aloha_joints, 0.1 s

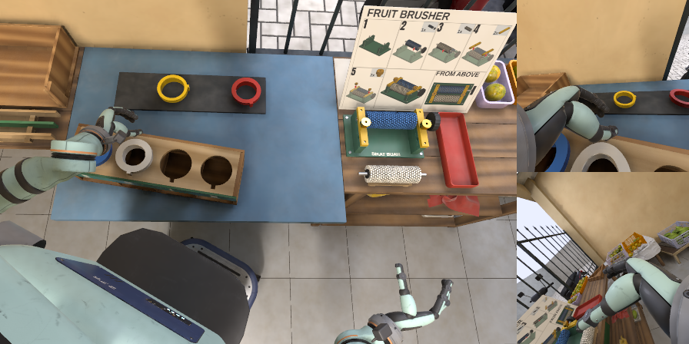R joints -35 34 2 134 118 45 -19, 336 -415 254, 98 19 -6, 19 -98 -5, 81, tips 13 -10 103, 18 89 104, 3 89 105. L joints -14 44 -15 139 21 -87 132, 353 297 164, 48 -34 -81, -57 -82 1, 27, tips 13 -20 105, 18 -59 105, 3 -60 106. Torso joints 320. Base. Camera 162 -100 896, 30 10 -95, 48 -88 6
[-0.246, 0.761, -0.263, 2.421, 0.373, -1.517, 2.304, 0.33, 0.013, -0.020, 0.105, 0.018, -0.059, 0.105, 0.003, -0.060, 0.106, -0.609, 0.597, 0.030, 2.330, 2.057, 0.786, -0.326, 1.00, 0.013, -0.010, 0.103, 0.018, 0.089, 0.104, 0.003, 0.089, 0.105, 0.320, 0.000, 0.000, 0.000]

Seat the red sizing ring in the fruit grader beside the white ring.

[-0.058, 0.675, -0.314, 2.300, 0.411, -1.606, 2.299, 0.30, 0.013, -0.021, 0.105, 0.018, -0.058, 0.105, 0.003, -0.058, 0.105, -0.610, 0.597, 0.031, 2.331, 2.058, 0.785, -0.325, 1.00, 0.013, -0.010, 0.103, 0.018, 0.089, 0.104, 0.003, 0.089, 0.105, 0.320, 0.000, 0.000, 0.000]
